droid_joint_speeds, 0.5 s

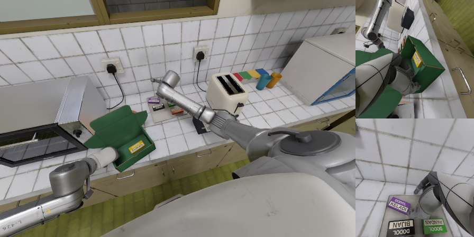R joints 37 22 -31 79 14 -64 71, 789 -176 95, 16 35 -93, 91 -42 0, 31, tips 13 18 134, 16 84 136, 7 47 80, -11 44 71. L joints 34 65 -85 130 -8 -42 28, 468 176 63, 48 15 -87, -30 95 0, 0, tips 17 -38 134, 18 -58 135, 7 -49 67, -12 -47 60. Torso joints 847. Base. Head -23 53. Camera 124 -28 693, 55 -24 -80, -39 -92 0

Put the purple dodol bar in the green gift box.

[0.03, -0.13, -0.06, -0.29, -0.12, 0.20, 0.07, 0.69, 0.000, 0.000, 0.000, 0.000, 0.000, 0.000, 0.000, 0.000, 0.000, 0.000, 0.000, 0.000, 0.00, 0.00, 0.00, -0.01, 0.00, 0.00, 0.00, 1.00, 0.000, 0.000, 0.000, 0.000, 0.000, 0.000, 0.000, 0.000, 0.000, 0.000, 0.000, 0.000, 0.001, 0.000, 0.000, 0.000, 0.00, 0.00]
